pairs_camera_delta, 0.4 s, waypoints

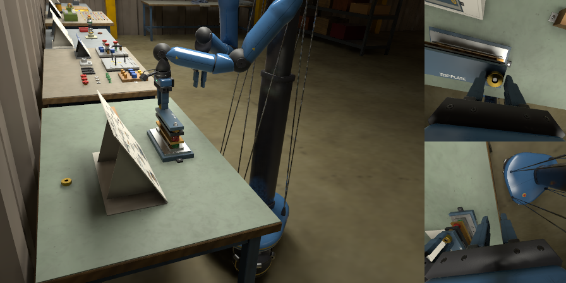R -62 -268 1640, -11 93 34, 90 -5 43, 26. L -214 -161 1508, -5 90 44, -43 -42 80, 41. Base. Camera 691, 5 -89 -44

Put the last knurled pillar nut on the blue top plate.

R: position x=+0 y=+0 z=+0 rotation rx=+0.1 ry=+0.0 rz=+0.0 | L: position x=+24 y=-24 z=-38 rotation rx=+0.3 ry=-5.9 rz=-2.1 grip=+14 | base forward=+0 left=+0 turn_left=+0.0
